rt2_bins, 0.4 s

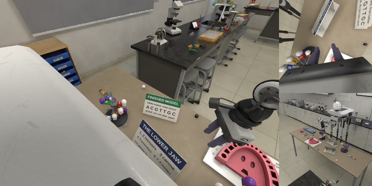R 551 23 256, -17 23 -96, 81 59 -1, 40. Base. Head 44 43. Camera 230 58 661, 53 51 -68, 69 -72 0

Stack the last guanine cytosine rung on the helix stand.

0 151 79 113 127 127 68 161 128 128 128 128 128
